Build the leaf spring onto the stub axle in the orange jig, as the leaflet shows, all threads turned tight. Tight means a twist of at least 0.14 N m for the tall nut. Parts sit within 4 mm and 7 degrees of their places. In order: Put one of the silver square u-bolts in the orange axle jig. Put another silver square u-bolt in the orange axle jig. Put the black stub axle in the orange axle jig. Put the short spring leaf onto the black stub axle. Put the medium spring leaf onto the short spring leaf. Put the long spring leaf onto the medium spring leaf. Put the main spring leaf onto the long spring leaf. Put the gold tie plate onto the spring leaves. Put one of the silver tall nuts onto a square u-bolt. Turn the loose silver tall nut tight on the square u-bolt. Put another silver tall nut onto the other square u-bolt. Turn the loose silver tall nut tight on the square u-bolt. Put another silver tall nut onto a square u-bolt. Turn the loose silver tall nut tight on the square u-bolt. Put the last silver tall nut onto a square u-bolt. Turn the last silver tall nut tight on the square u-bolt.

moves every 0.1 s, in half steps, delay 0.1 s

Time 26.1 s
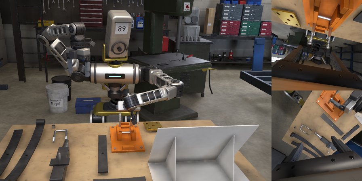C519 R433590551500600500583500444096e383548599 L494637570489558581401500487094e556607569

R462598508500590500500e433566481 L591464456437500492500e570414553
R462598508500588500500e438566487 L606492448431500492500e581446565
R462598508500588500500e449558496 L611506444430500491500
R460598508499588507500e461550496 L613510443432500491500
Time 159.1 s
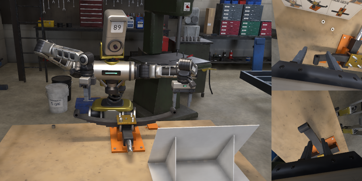C519 R441624564500600500513500599030e377565597 L563625552500600500400500492064e585595616

hold
L499514489500480500476
L498530477500458500500
L498548465500438500500
L497558456500422500500
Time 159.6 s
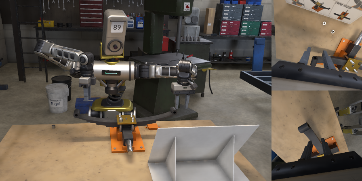C519 R441624564500600500513500599030e377565597 L563628550500600500403500477040e584596615

L497564453500414500500
L496564452500410500500
L497564451498410499500
L497566451498410499500
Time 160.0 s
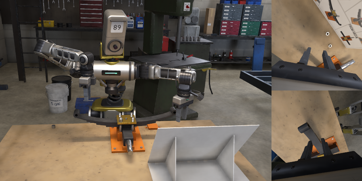C519 R441625564500600500513500599030e377565597 L562641540500600501433500426040e580600608

L497566451500410500500
L497566451500410500500
L496566452498412499500
L497564456498420499500
